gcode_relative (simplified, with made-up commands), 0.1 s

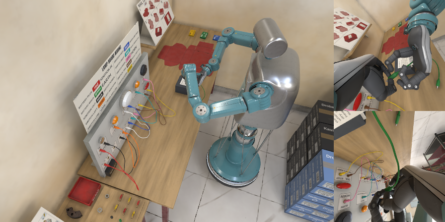R 488 27 231, 85 50 14, -27 66 -70, 13, tips 18 27 106, 17 67 108, 6 43 74. L 497 26 223, 0 0 -100, -50 86 0, 1, tips 18 -34 106, 19 -56 108, 7 -45 63. Base. Camera 242 1184 1329, 20 -61 -77, -95 -32 0

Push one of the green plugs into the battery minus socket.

T1 G91 G1 X0.0 Y0.0 Z0.0 A0.0 B0.0 C0.0 S5.5
T1 M100 (thumb) 0.0 1.0 0.0
T1 M100 (index) 0.5 -1.0 0.0
T2 G91 G1 X0.0 Y0.0 Z0.0 A0.0 B0.0 C0.0 S0.2
